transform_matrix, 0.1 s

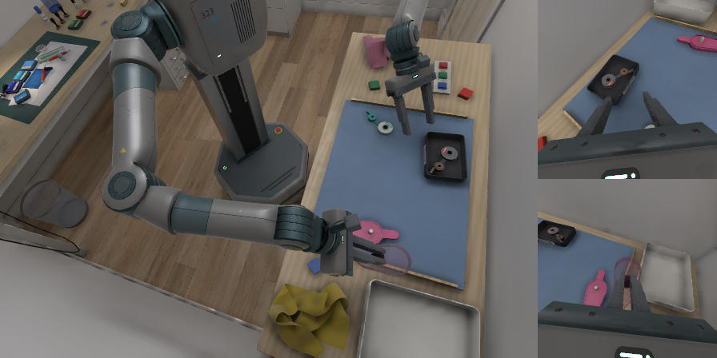R 838 -99 159, 48 52 -71, 73 -68 0, 13. L 631 298 88, 64 -13 -76, -21 -98 -1, 72. Base. Camera 852 -301 854, -43 16 -89, 59 80 -14
right matrix: 0.480 0.731 0.485 0.838 0.517 -0.682 0.517 -0.099 0.709 0.002 -0.705 0.159; gripper: 0.013
left matrix: 0.743 -0.213 0.635 0.631 -0.168 -0.977 -0.131 0.298 0.648 -0.009 -0.761 0.088; gripper: 0.072
base: 0.000 0.000 0.000

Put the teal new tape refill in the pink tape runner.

right matrix: 0.480 0.730 0.486 0.838 0.516 -0.683 0.517 -0.099 0.709 0.002 -0.705 0.159; gripper: 0.000
left matrix: 0.652 -0.556 0.515 0.566 -0.435 -0.831 -0.346 0.280 0.621 0.002 -0.784 0.082
